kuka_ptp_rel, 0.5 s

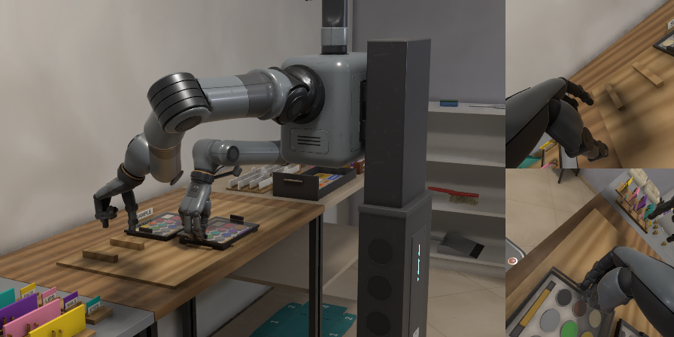R joints 34 28 -62 111 47 -73 -18, 411 56 52, 7 -21 -98, -4 98 -21, 2, tips 16 38 123, 24 56 124, 6 56 124, -13 42 56. L joints 27 95 -62 132 24 -46 85, 485 300 129, 0 0 -100, -100 -9 0, 47, tips 17 -4 124, 27 -89 125, 6 -44 75, -13 -40 67. Torso joints 669. Base. Camera -609 1496 611, 50 -84 -21, -86 -51 -1

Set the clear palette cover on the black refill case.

R: PTP_REL {A1 -0.64, A2 -0.14, A3 -0.59, A4 -1.08, A5 -0.73, A6 1.36, A7 -0.48}
R: GRIP(0.0)
L: GRIP(47.1)
